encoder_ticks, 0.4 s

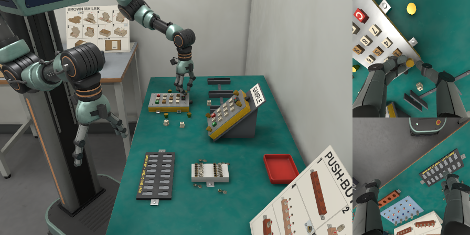R joints 14 -7 100 -7 -114 -91, 475 -204 202, 0 0 -100, 0 100 0, 126, tips 0 -75 146, 12 74 147, -12 74 147. L joints -21 35 100 33 -77 -92, 307 407 55, 0 0 -100, 14 99 0, 19, tips 0 18 146, 12 -17 147, -12 -18 147. Torso joints 889. Base. Camera 1030 -571 679, -53 66 -54, 80 61 -4
2202,1974,3191,1969,752,1009,126,0,-75,146,12,74,147,-12,74,147,1806,2448,3191,2426,1167,1002,19,0,18,146,12,-17,147,-12,-18,147,889,0,0,2048

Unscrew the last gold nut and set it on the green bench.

2202,1974,3191,1969,752,1009,126,0,-75,146,12,74,147,-12,74,147,1808,2443,3189,2421,1171,404,19,0,18,146,12,-17,147,-12,-18,147,889,0,0,2048
